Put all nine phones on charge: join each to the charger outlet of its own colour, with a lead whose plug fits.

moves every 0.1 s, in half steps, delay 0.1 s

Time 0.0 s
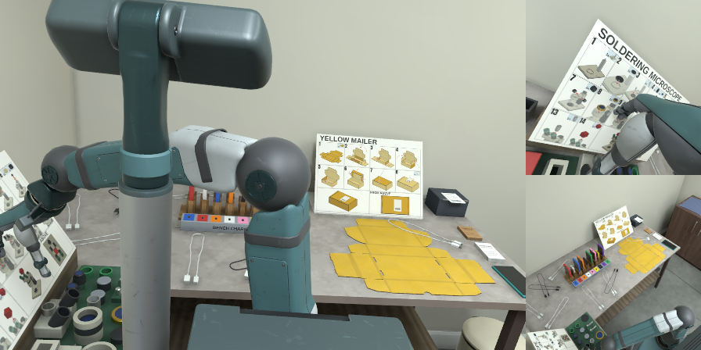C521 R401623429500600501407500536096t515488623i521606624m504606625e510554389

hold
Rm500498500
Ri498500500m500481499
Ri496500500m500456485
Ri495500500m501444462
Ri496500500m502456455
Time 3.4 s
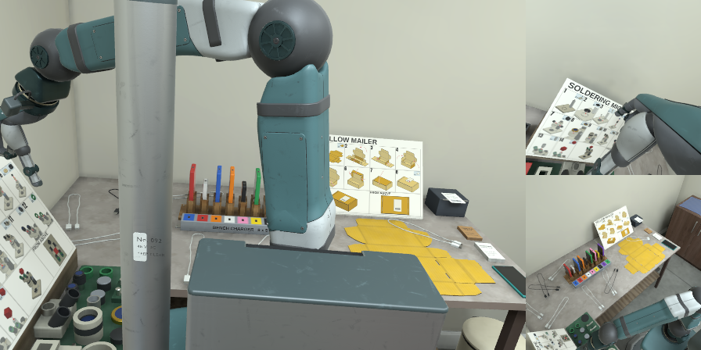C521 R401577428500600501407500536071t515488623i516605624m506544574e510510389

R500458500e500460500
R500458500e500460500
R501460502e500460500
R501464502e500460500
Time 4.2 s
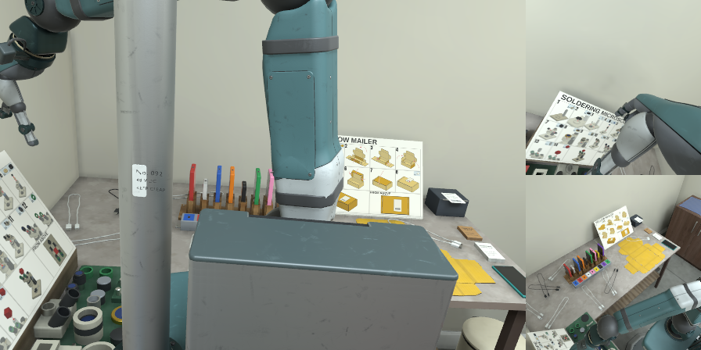C521 R401559429500600501407500536071t515488623i516605624m506544574e510493389

R502464499e500460500
R500468500e498460501
R500476500e498466501
R500486500e498480501
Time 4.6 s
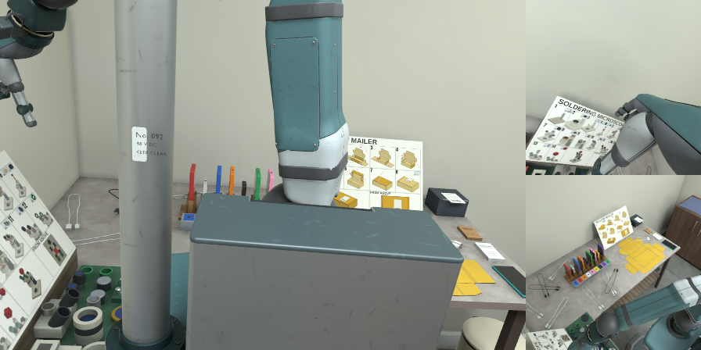C521 R401552429500600501407500536071t515488623i516605624m506544574e510484389

R500494500
hold
hold
hold
R496530528500506500500t500510501i500485501
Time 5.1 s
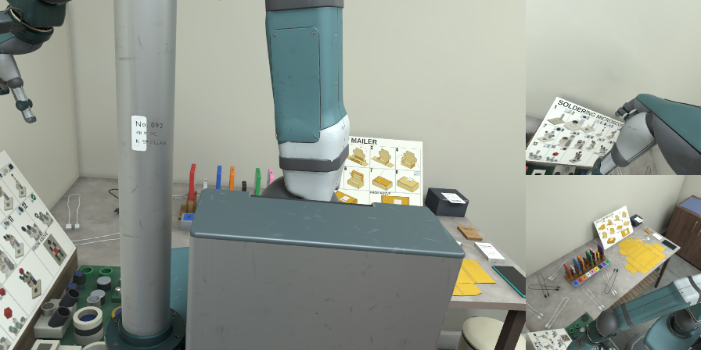C521 R401551429500600501407500536071t515488623i516605624m506544574e510481389

R492560559501512502500t500512501i500483499
R498566580501516502500t500513501i500485497
R514556590501518502500t500510497i500487484
R530546593501520502500t500511491i500488484
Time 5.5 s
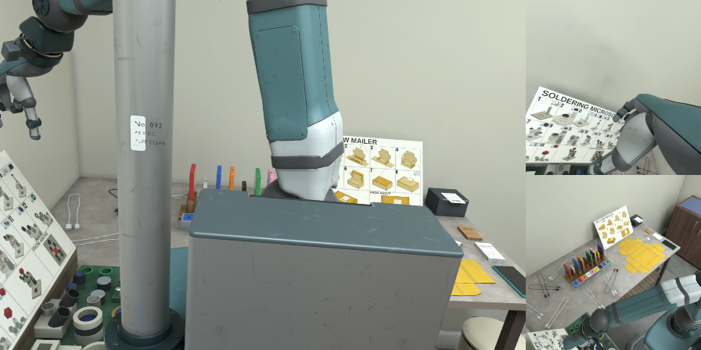C521 R400563441500600500411500545050t515500624i516587622m506544574e504483393

R537540596502520501500t501513483i501490487
R543538596502520501500t500510485i501491495
R549536594500522500500t501511490i501497499
R556532590500522500500t500510496i500495500
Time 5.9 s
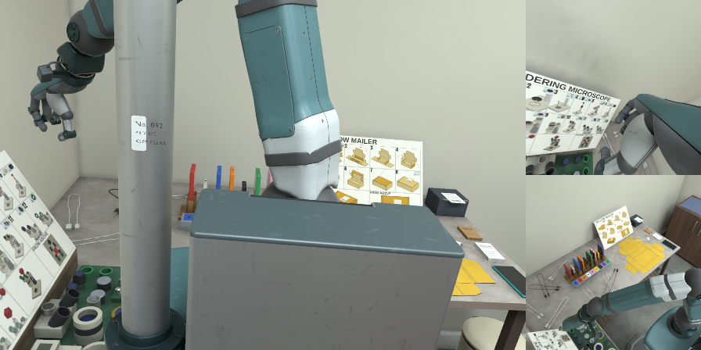C521 R408572461499600501419499558028t516515609i516573608m506544574e500484399

R560528591502522499500t500507499i501493498m500500499
R565528587502522499500t500501499i500497500m501500500
R569528584502522501500t500501499m501500500
R574526580502522501500t501501500m500500501
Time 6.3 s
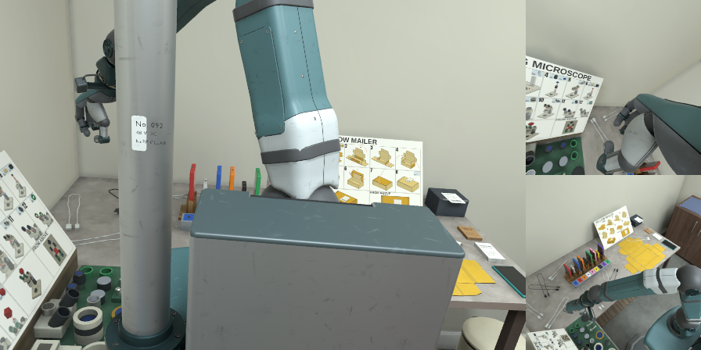C521 R421578480499600501429499571019t516522607i517568607m507544574e500485405

R577524577502522499500t500501499i500498499m499500500
R580524574502522499500t500501500i500501500
R585522571502522499500
R588522566500522500500
